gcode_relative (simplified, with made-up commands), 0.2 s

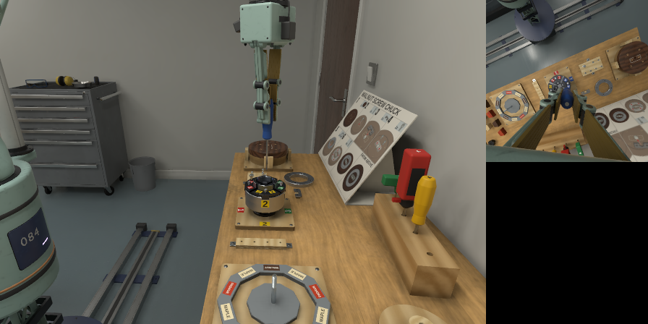R 757 107 261, 2 -1 -100, 52 85 0, 25. Camera 730 -645 432, -4 93 -38, 100 5 0

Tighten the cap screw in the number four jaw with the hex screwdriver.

G91 G1 X-1.9 Y1.6 Z-10.2 A0.3 B0.0 C0.5 S0.0
